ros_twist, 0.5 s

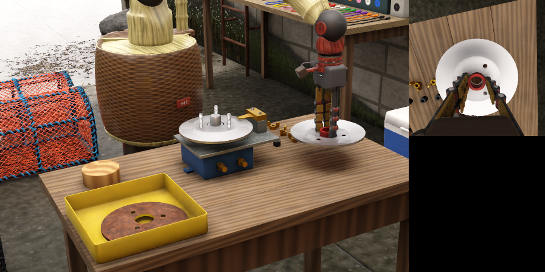R 836 3 97, 1 0 -100, 92 -39 1, 41. Base. Camera 1846 -1271 727, -71 59 -37, 65 76 -4

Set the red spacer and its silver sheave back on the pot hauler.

twist: {linear: {x: -0.018, y: -0.020, z: 0.191}, angular: {x: 0.00, y: 0.00, z: -0.09}}
gripper: {position: 0.032}
cmd_vel: {linear: {x: 0.000, y: 0.000}, angular: {z: 0.000}}
